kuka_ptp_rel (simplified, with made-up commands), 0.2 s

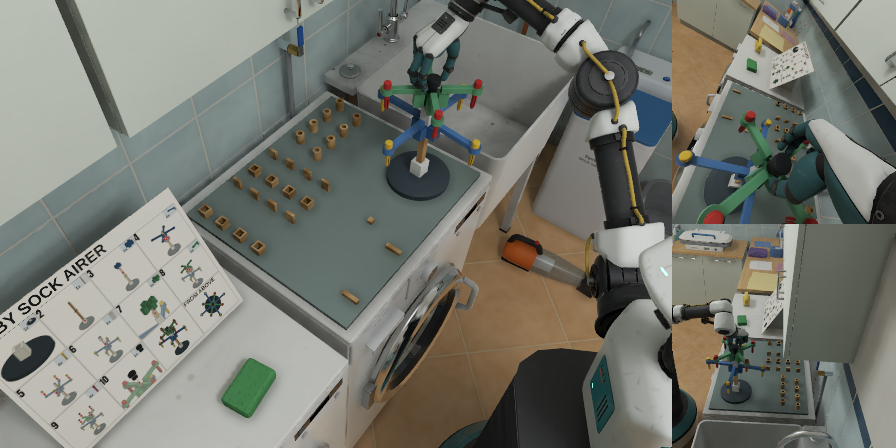R joints -3 126 46 160 -92 -68, 386 -615 1163, 0 0 -100, 79 61 0, 41, tips 15 19 124, 24 75 126, 6 76 126, -10 40 66, -22 39 60. Torso joints 232. Base. Camera 463 367 1901, 8 -61 -79, -99 -13 0

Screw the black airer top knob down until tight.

PTP_REL {A1 0.03, A2 0.05, A3 0.11, A4 0.01, A5 0.06, A6 0.09}
GRIP(41.2)
